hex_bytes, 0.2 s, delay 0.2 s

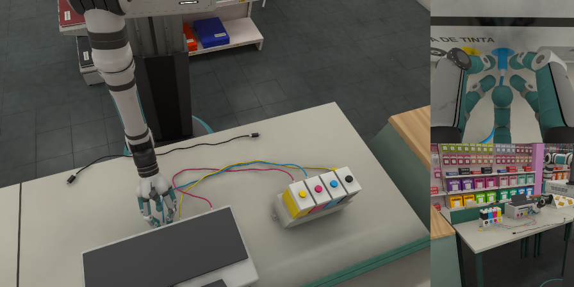R -129 834 245, 24 68 -69, -74 59 33, 29, tips 0 -28 146, 27 -9 146, 11 15 147, 12 -17 93, -17 -5 146. Camera 897, 3 85 53, 100 -4 0

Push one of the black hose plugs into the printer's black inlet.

84497864D7A9873888CFB800800800800800800800800800800800800800800800
